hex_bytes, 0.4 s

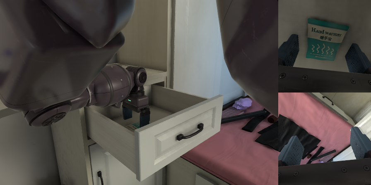R 422 87 486, 0 100 0, -100 0 8, 94. L -22 330 708, -2 100 -1, -63 0 77, 94. Camera 369, -1 30 96, 100 3 0

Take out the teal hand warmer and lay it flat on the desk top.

8007FF80080080080000077280992780180280E000
